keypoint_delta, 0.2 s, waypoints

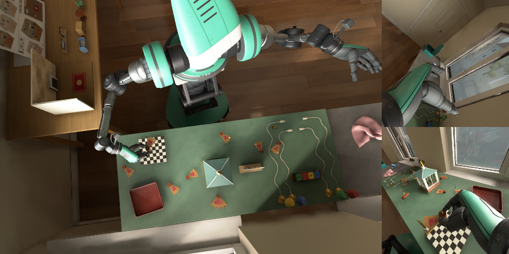R -233 1114 87, 61 71 35, 51 -2 -86, 7, tips 15 30 124, 16 60 126, 7 45 62, -10 43 56, -22 41 51. L 635 731 332, 38 7 -92, -92 -12 -38, 96, tips 15 12 123, 21 -106 124, 4 -106 125, -13 -107 122, -28 -104 102. Base. Camera 2022, 0 98 18, 100 0 0

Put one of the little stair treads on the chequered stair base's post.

R500529500504501494497501506t502517495i504483494m500500500r500500500l501499501 L500500500 B500500500
